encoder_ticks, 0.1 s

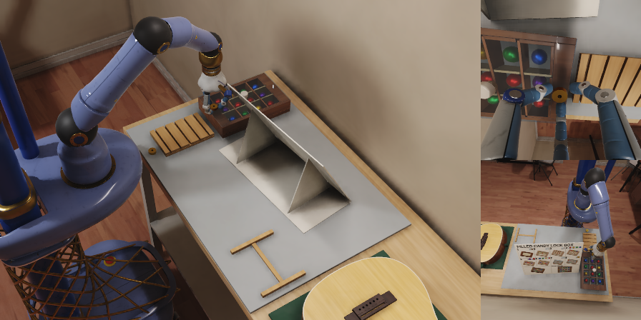R joints 17 40 34 101 -30 48 -121, 531 66 84, 0 -1 -100, -89 46 -1, 31, tips 0 -23 147, 21 12 147, -20 12 146. Torso joints 531. Base. Camera -215 -1237 1441, 37 57 -73, 84 -55 0
2238,2505,2432,3197,1710,2593,667,31,0,-23,147,21,12,147,-20,12,146,531,0,0,2048

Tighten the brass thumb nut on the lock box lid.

2283,2525,2495,3199,1654,2608,435,31,0,-23,147,21,12,147,-20,11,146,531,0,0,2048
